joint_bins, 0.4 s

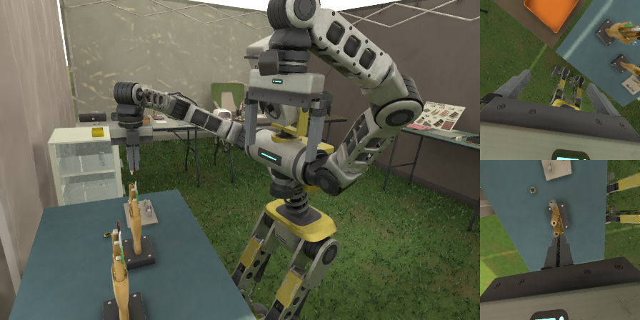R joints 116 23 -96 67 -70 104 -36, 513 -138 302, 0 0 -100, -99 16 0, 3. L joints 163 35 -142 65 -42 115 -149, 390 331 477, 0 0 -100, 28 -96 0, 110. Torso joints 361. Base. Camera 716 672 612, -55 -76 -33, -82 57 5

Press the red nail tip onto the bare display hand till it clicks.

125 127 127 129 126 124 129 0 128 128 128 128 128 128 128 255 128 128 128 128
